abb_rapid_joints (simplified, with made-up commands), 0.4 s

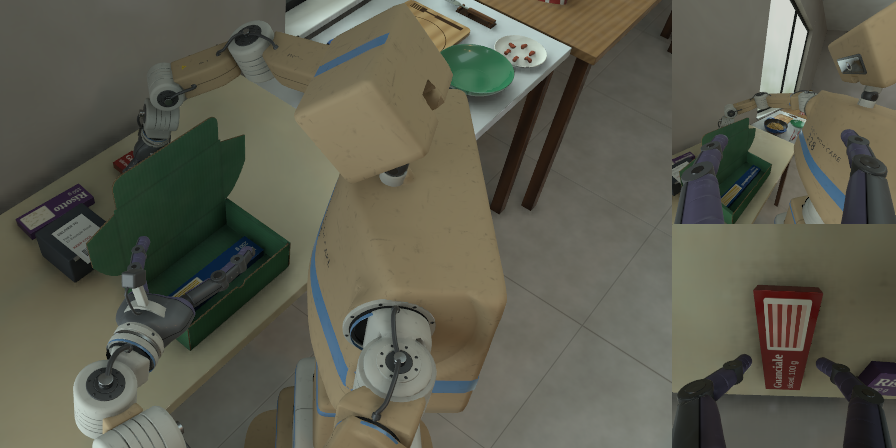R joints 72 48 -97 61 -53 -19 53, 490 -516 34, 27 -25 -93, 67 75 0, 74, tips 0 -46 146, 0 45 147. L joints 91 66 -74 118 -10 56 -159, 284 121 529, -29 -95 -7, -93 27 23, 126, tips 0 75 146, 0 -74 147. Torso joints 566. Base. Camera 167 752 1310, -7 -66 -75, -100 2 7
T_ROB_R: MoveAbsJ [71.6,47.9,-97.1,60.7,-52.5,-18.8,52.9], v10, fine, tool0;
T_ROB_R: g_MoveTo 74.2;
T_ROB_R: Set_thumb [0.0,-45.5,146.2];
T_ROB_R: Set_index [0.0,45.3,146.8];
T_ROB_L: MoveAbsJ [91.0,66.0,-74.1,117.6,-10.2,56.3,-158.9], v10, fine, tool0;
T_ROB_L: g_MoveTo 126.1;
T_ROB_L: Set_thumb [0.0,74.6,146.0];
T_ROB_L: Set_index [0.0,-74.1,146.5];
Set_torso [566.5];
Set_base [0.0,0.0,0.0];

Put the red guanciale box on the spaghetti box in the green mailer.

T_ROB_R: MoveAbsJ [69.4,45.9,-97.5,56.4,-49.3,-17.5,51.1], v50, fine, tool0;
T_ROB_R: g_MoveTo 74.7;
T_ROB_R: Set_thumb [0.0,-45.4,146.1];
T_ROB_R: Set_index [0.0,45.6,146.8];
Set_base [0.0,0.1,0.0];
